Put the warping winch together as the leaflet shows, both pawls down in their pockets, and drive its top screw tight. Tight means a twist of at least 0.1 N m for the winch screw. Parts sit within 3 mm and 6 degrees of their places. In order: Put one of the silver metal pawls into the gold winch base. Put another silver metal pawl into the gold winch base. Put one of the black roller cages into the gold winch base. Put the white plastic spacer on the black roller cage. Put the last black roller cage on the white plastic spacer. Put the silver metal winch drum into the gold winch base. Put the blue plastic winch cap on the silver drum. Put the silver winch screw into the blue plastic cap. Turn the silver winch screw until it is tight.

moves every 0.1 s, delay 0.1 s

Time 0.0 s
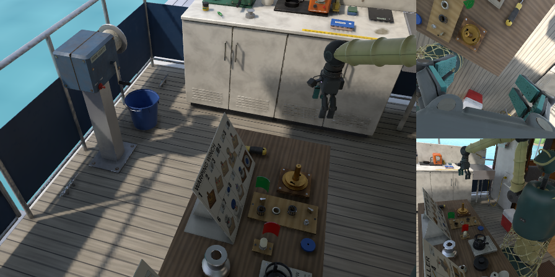C542 R608695512500600500503500600112e666592417

hold
B500500495
B500500481
R501500500 B500500463
R503500501 B500500448
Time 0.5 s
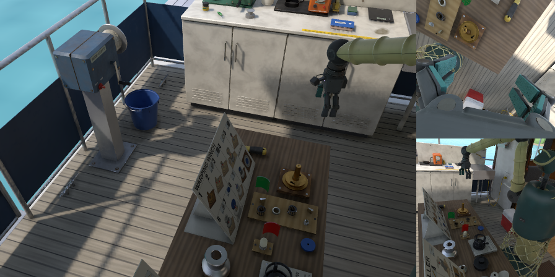C542 R617695517500600500509500600112e669592419

B500500439
R501499500 B500500437
R500499500 B500500442
B500500453
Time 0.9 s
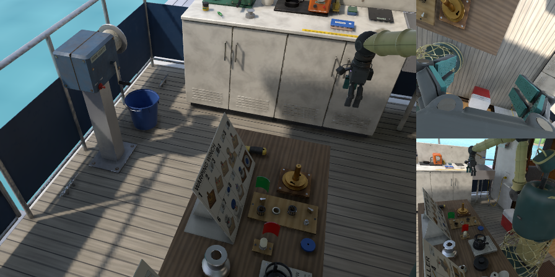C542 R643695530500600500525500597112e678592424

R499500499 B500500469
B500500487
R497500498
hold
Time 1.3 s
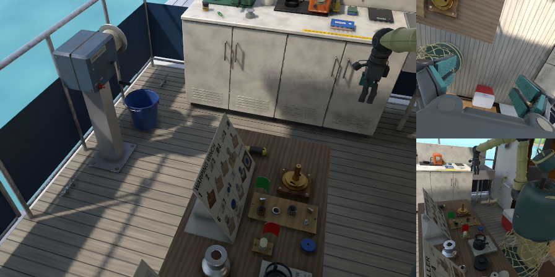C542 R656695534500600500532500595112e684592427

hold
hold
hold
R498501499
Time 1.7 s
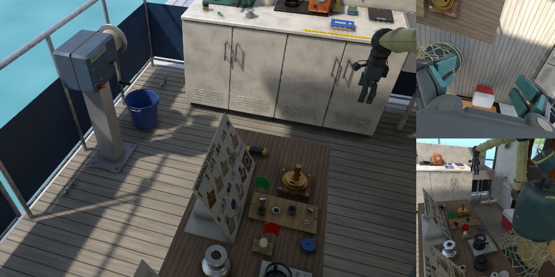C542 R656695534500600500532500595112e684592427

R495504498499500499500e499500503
R490509497498500498500e499501507
R485513496498500497500e498501510
R481517493498501496500e497502513
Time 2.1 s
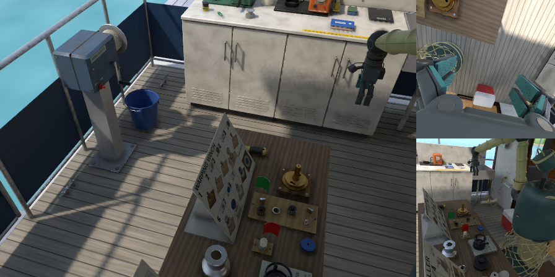C542 R652699533503600498532501595112e683592430

R477520491497501495500e497502516
R473523489497501495500e497504519
R470526487497500494500e497504522
R467527483498500494500e496505524
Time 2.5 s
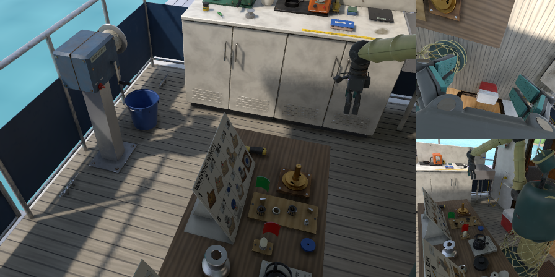C542 R643707529510599494533502594112e682593435

R463528480498500494500e496505526
R461528477499500494500e497507528
R460528474500500495500e497508529
R459527471500500496500e498509530
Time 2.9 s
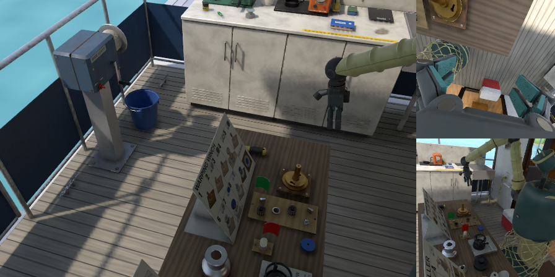C542 R625721519521597493533500594112e678597449

R458524468501500498500e498509531
R457521466501500499500e499510531
R458517464502500500500e499511531
R459514463502500502500e501512531
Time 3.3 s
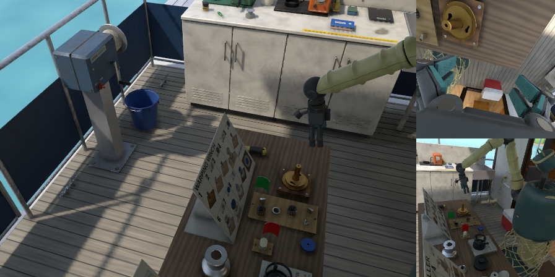C542 R609730506525597495533496594112e677600458

R460510461502500503500e501512530
R462506461502501505500e502513530
R463501462502502506500e503512528
R466498463501502507500e503512527
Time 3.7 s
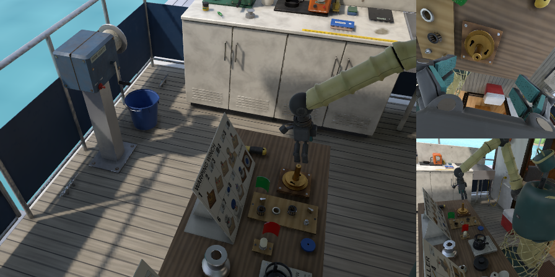C542 R590734487520598499535494594112e675606472

R469495466501502507500e503512525
R473492468501502507500e504512524
R476490471500503507500e504511522
R479490474500503508500e504510519
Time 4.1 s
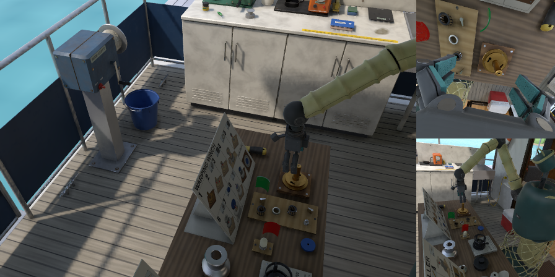C542 R578731473510599501538495592112e675611482

R482490478499502507500e504509516
R486490482499502506500e503508513
R489492486499502504500e503506511
R493494490499501503500e502504508
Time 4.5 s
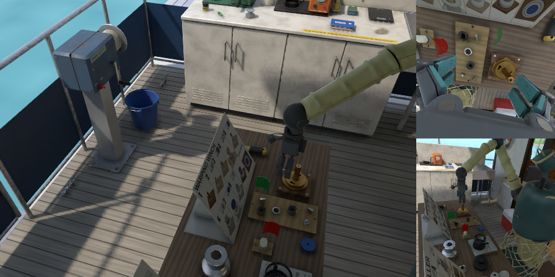C542 R572727465502600500542499591112e676614487

R496496494500501502500e502503505
Re501501503
hold
hold
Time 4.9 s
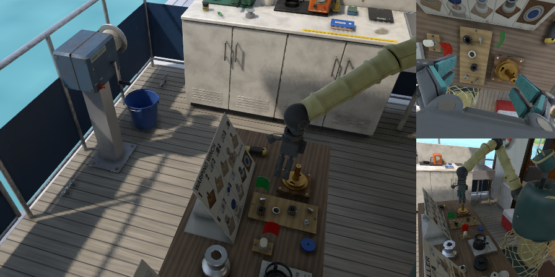C542 R571726464500600500542499591112e676615488

hold
R508507497499494500460
R516516493499487501460
R526526489500476501460
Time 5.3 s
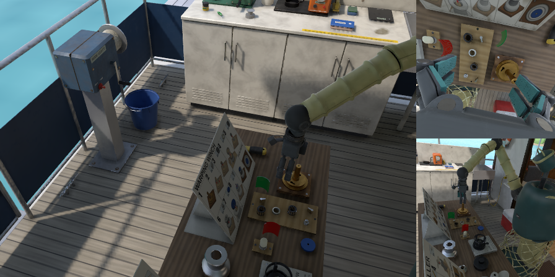C542 R573728463500600500537500593110e677615489

R533532486500467500460
R535533484500461500460e511521529
R534533485500458500461e510524531
R533534486500457500500e507524529
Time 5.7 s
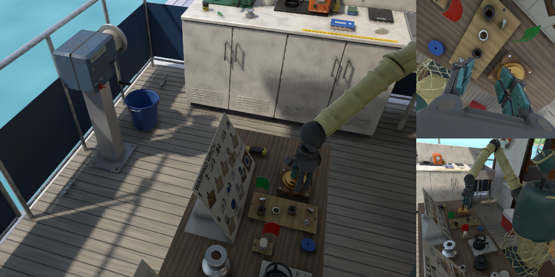C542 R589743457500600500479500598033e682624502

R532535486500458500500e503524526
R527535488500465500500e498521521
R520533491500473500500e493518516
R511524495500483500500
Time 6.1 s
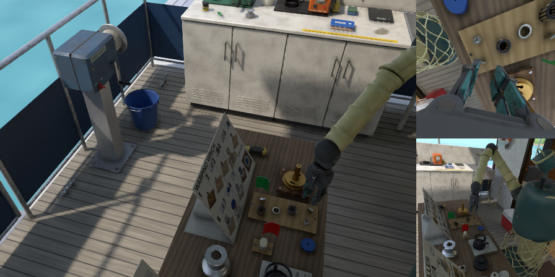C542 R601758452500600500432500573032e681633511

R504515498500491500500
R501508499500496500500
hold
R500501500
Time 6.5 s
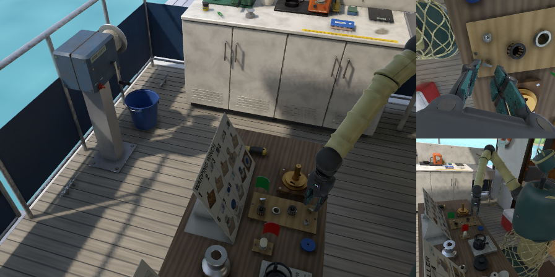C542 R602763452500600500426500567032e679635512

hold
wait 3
R500506500500499500500
R500512500
R500514500500499500500
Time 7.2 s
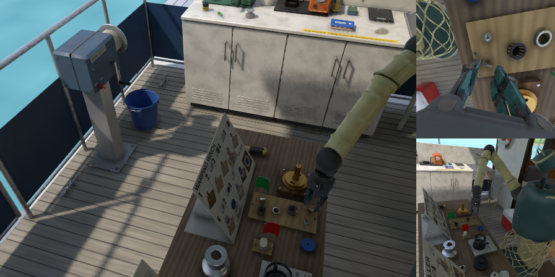C542 R602764452500600500426500567032e679635512

R500511500500498500500
R501506500
hold
hold
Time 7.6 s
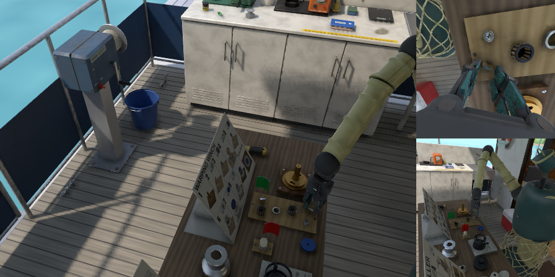C542 R602769452500600500424500565032e675636512

R500500499500500500468
hold
hold
hold
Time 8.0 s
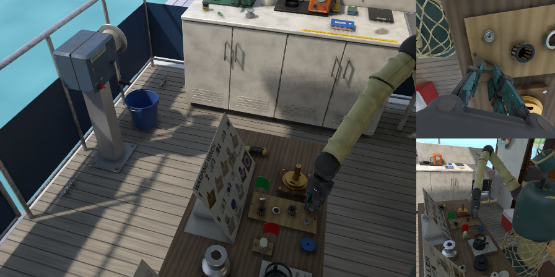C542 R602769452500600500424500565021e675636512

hold
hold
R500490500e508499502
R500480500e515497503
R500476502e517496503
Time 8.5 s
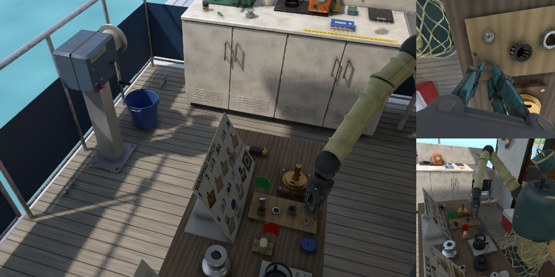C542 R602764452500600500424500565021e679636512

R499478506e517497503
R498476518e525502508
R498472531e534507514
R497468544e539511517
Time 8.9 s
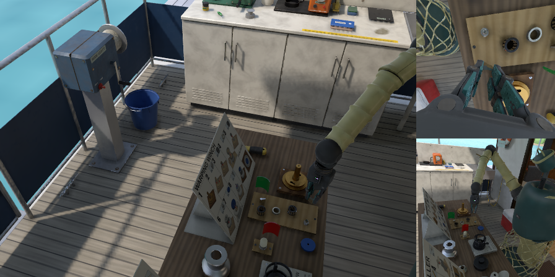C542 R601755457500600499424500565021e686635514

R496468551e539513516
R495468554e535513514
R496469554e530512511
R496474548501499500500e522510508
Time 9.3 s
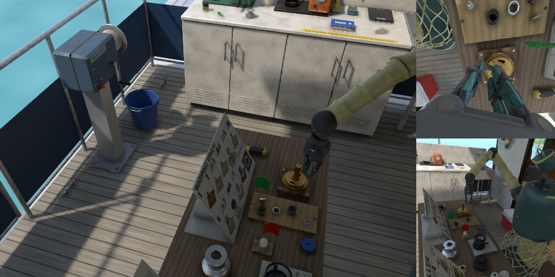C542 R599741479500600499424501565021e703641522

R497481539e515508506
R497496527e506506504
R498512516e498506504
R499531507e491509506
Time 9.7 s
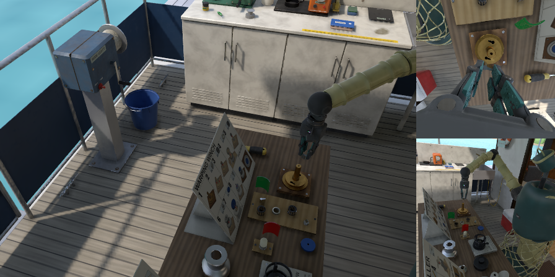C542 R598736494499600499424500564021e710646526

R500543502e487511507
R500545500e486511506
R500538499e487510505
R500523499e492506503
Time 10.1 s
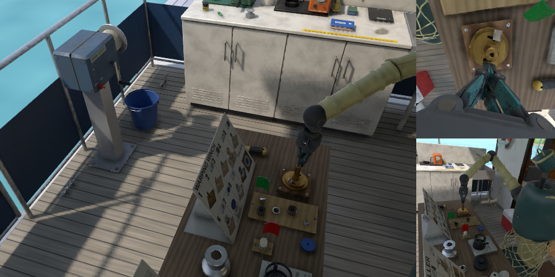C542 R598753495500600499424500565000e705650528

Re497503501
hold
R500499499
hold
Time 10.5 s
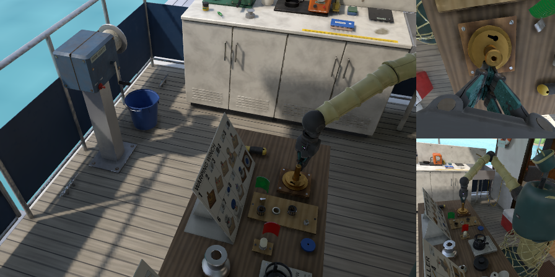C542 R598757495500600499424500565000e703651529

R500499500500500500540
R500497500500500500540
R500494500501500500540
R500493499501500499532
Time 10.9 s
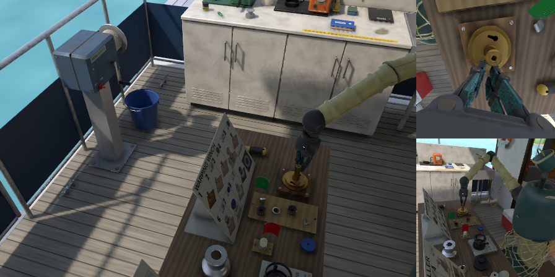C542 R598756495500600499424500565024e703651529

R500493499
R500496500500500500500
R500498500
hold
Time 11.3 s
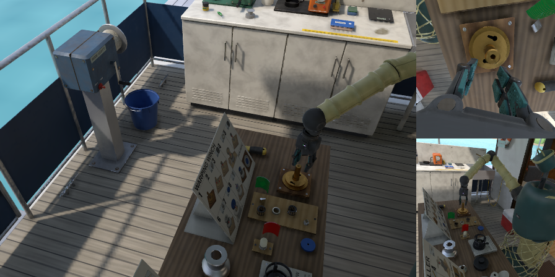C542 R598754495500600500424500565044e704650528

hold
hold
hold
R500489500
R500477499
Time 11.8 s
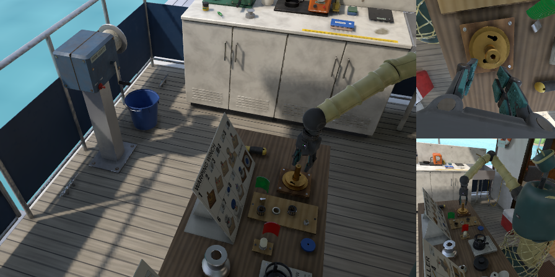C542 R598754495500600500424500565044e705649528

R500468499e510494497
R499468499e509495497
R494474500500497500500
R485482499500493500506
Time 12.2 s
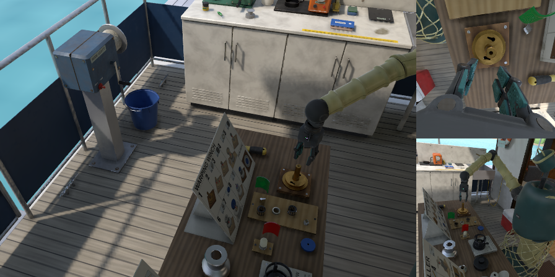C542 R598742495500600500424500565044e708647527

R469492495500486499500
R453500493500479500500
R443508492500471500500e443504495
R441513493500467500500e440511495
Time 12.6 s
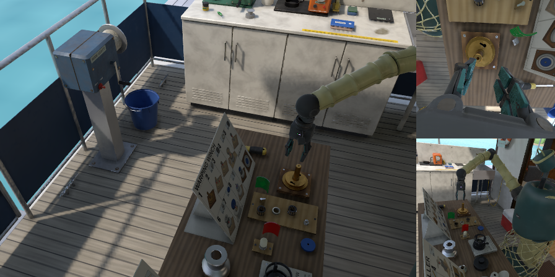C542 R582738492500600500410500543050e690645523

R450518494500472501500e448513495
R462521495500480502500e461512497
R479518496500488502500e477510500
R491514499500493501500
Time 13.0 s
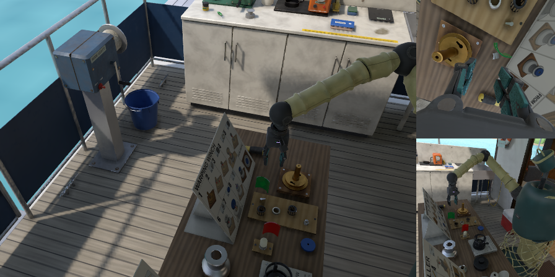C542 R563746490501600500400501508050e672650521

R498508500
R500504500500499501500
hold
hold
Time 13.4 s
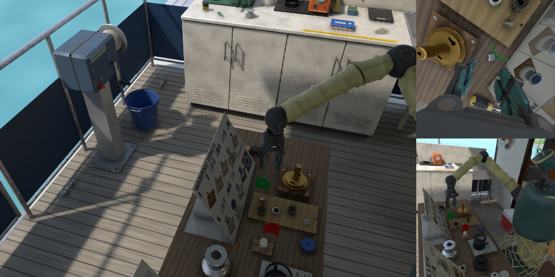C542 R562749489500600500400500503050e671651521

hold
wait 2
R496508504501492500480
R491517508501484500500
R490525508500486500500
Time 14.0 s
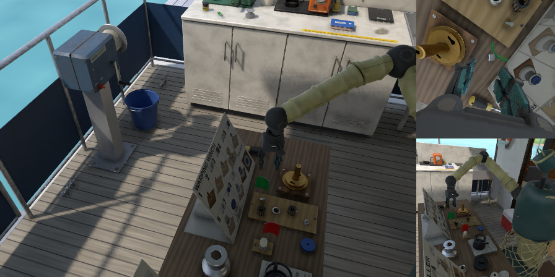C542 R561751490500600500400500495038e669653522

R492528506500492500500e488516505
R495528501500496500500e489515504
R497526499
R498519498
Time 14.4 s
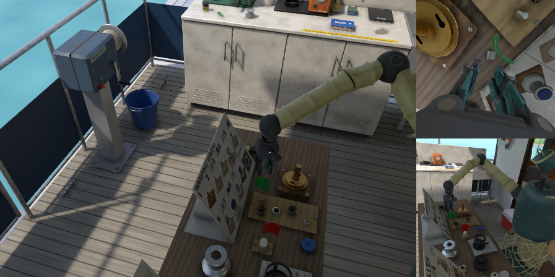C542 R558762493501600500401501484030e665658523

R499511498
R500506499
R500503499
hold
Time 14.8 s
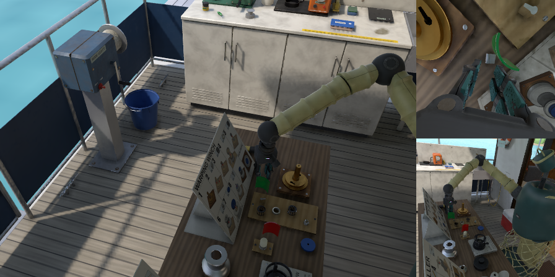C542 R557768492501600500401501484030e662660523

R500500500
hold
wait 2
R499501499
R499503498
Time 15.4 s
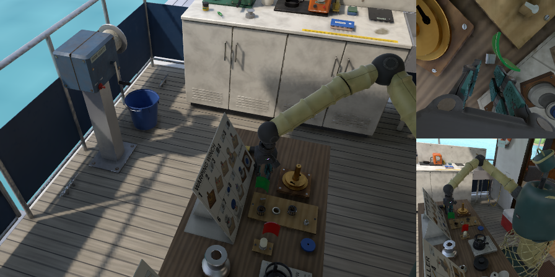C542 R557768492500600500401500484030e662660523

R499505497
R499505498
R499505498
R500505499
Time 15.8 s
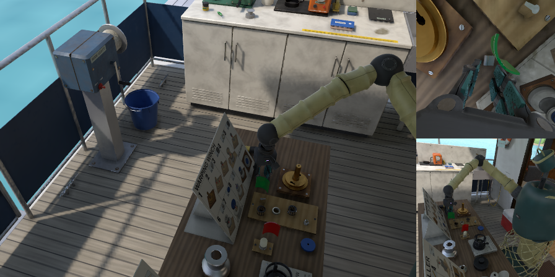C542 R556770491500600500401500484030e660661523

R500505499
R500505500
R500505500
R500505499
